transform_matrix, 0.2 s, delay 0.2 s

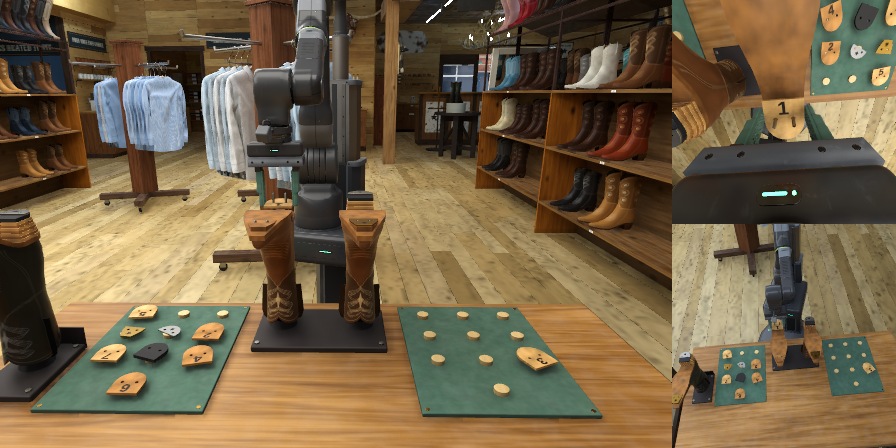R 429 46 995, -1 1 -100, 27 -96 -1, 57. Base. Camera 1266 435 1209, -92 -29 -28, -30 95 -1
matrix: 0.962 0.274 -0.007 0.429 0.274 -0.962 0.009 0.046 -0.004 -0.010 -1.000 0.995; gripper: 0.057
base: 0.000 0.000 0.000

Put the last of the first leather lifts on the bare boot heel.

matrix: 0.962 0.274 -0.006 0.429 0.274 -0.962 0.009 0.046 -0.003 -0.010 -1.000 0.975; gripper: 0.072
